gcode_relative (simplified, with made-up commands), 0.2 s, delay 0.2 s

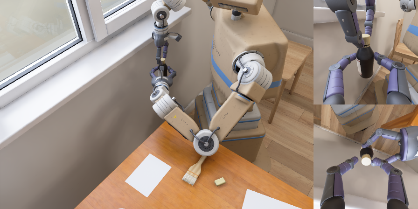R 359 -5 149, 0 0 -100, 42 91 0, 36, tips 0 -27 146, 0 26 146. L 359 3 98, -13 -98 -15, -99 13 0, 37, tips 0 26 145, 0 -28 146. Camera 423 1011 937, -1 -68 -73, -100 8 -5

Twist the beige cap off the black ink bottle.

T1 G91 G1 X0.0 Y0.0 Z0.0 A0.0 B0.0 C0.0 S37.2
T2 G91 G1 X0.0 Y0.0 Z0.0 A0.0 B0.0 C0.0 S22.0
